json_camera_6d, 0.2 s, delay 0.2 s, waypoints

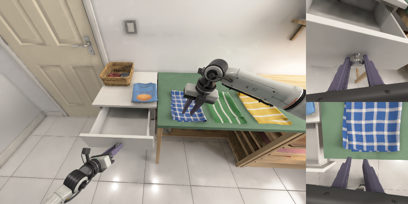R 181 51 579, -12 61 78, 97 23 -4, 30. L -210 267 667, 32 -13 94, 89 -29 -34, 34. Base. Head 0 45. Camera 1340, 0 -71 -71
{"right": {"position": [0.181, 0.051, 0.579], "rotation": [0.206, -0.758, 0.619, 0.971, 0.234, -0.037], "gripper": 0.030}, "left": {"position": [-0.210, 0.267, 0.667], "rotation": [-0.320, -0.947, -0.021, 0.893, -0.294, -0.340], "gripper": 0.034}, "base": [0.000, 0.000, 0.000], "head": [0.001, 0.787]}

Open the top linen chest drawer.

{"right": {"position": [0.181, 0.051, 0.579], "rotation": [0.207, -0.764, 0.611, 0.972, 0.234, -0.036], "gripper": 0.030}, "left": {"position": [-0.211, 0.276, 0.659], "rotation": [-0.315, -0.949, -0.015, 0.894, -0.291, -0.339], "gripper": 0.026}, "base": [0.000, 0.000, -0.001], "head": [0.001, 0.771]}
